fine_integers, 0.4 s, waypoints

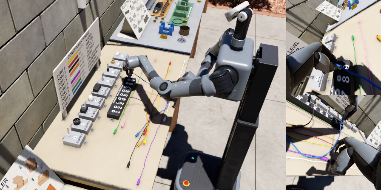R 372 -61 32, 2 0 -100, 94 -34 2, 10, tips 18 28 108, 26 65 109, 6 44 74, -13 40 66. L 672 -127 85, 7 -7 -99, -54 84 -10, 3, tips 17 -34 124, 24 -52 125, 6 -55 125, -14 -43 56. Base. Camera 111 1420 1361, 21 -72 -66, -95 -31 3
37179,-6094,3241,25653,17918,278,1031,1772,2756,10811,2557,6469,10910,560,4405,7447,-1311,4020,6625,67211,-12721,8543,-8696,29630,-1346,286,1716,-3422,12375,2394,-5232,12479,560,-5483,12515,-1355,-4265,5599,0,0,0

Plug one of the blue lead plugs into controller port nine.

36966,-4992,1239,26814,17741,-1651,930,1764,2724,10810,2532,6481,10910,560,4413,7425,-1337,4089,6561,67244,-12808,7971,-8663,29557,-1312,0,1840,-4821,11954,2300,-4582,12237,560,-4820,12151,-1336,-4189,5666,2,-1,1
